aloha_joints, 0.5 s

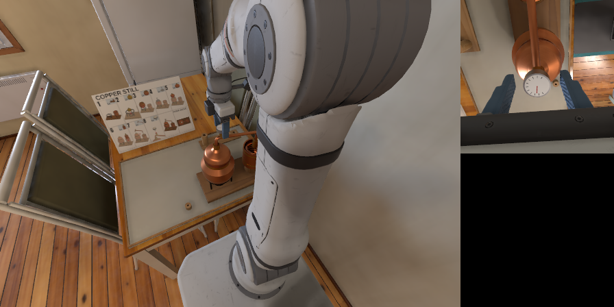R joints 9 1 119 0 59 82, 439 -58 334, 0 0 -100, -100 0 0, 58. Torso joints 483. Camera -7 117 772, 58 -27 -77, -42 -91 0
[0.151, 0.023, 2.085, -0.002, 1.035, 1.425, 0.53, 0.483]

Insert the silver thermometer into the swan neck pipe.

[0.151, -0.003, 2.044, -0.002, 1.102, 1.426, 0.53, 0.483]
